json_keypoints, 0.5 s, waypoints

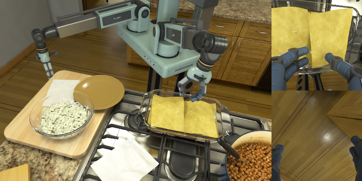R 682 -169 896, 0 0 -100, 0 100 0, 126, tips 0 -75 146, 12 74 147, -12 74 147. L 239 568 1119, 16 -8 -98, 73 -66 18, 31, tips 0 25 146, 12 -23 147, -12 -23 147. Camera 767 990 1714, -40 -62 -67, -86 50 4
{"right": {"points": [682.1, -169.3, 1016.1, 682.1, -242.4, 896.2, 682.1, -96.3, 896.0], "thumb": [0.0, -74.9, 145.6], "index": [11.5, 73.6, 146.7], "middle": [-11.5, 73.6, 146.7]}, "left": {"points": [219.7, 577.8, 1236.6, 257.8, 551.1, 1123.1, 220.6, 584.7, 1114.1], "thumb": [0.0, 24.8, 145.6], "index": [11.5, -23.3, 146.5], "middle": [-11.5, -23.1, 146.6]}}

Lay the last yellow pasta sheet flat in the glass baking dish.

{"right": {"points": [682.3, -169.9, 1015.6, 682.3, -243.0, 895.6, 682.3, -96.9, 895.6]}, "left": {"points": [295.5, 479.9, 1287.1, 329.5, 474.8, 1169.3, 291.5, 508.7, 1167.9], "thumb": [0.0, 24.7, 145.7], "middle": [-11.5, -22.6, 146.4]}}
